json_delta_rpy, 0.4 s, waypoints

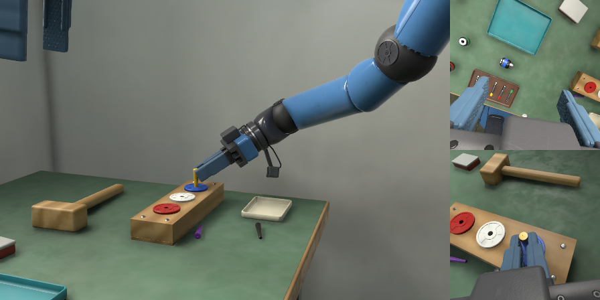R 588 -486 926, 79 33 -52, 38 -92 0, 10. L 662 -11 1196, 15 -6 -99, 9 -99 7, 94. Camera 360 482 1196, 17 -96 -22, -98 -18 0

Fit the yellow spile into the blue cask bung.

{"right": {"position": {"x": 0.2, "y": 0.1, "z": -8.3}, "rotation": {"roll": -0.1, "pitch": 0.1, "yaw": 0.0}, "grip": 0.23}, "left": {"position": {"x": 0.1, "y": -0.2, "z": -0.1}}}
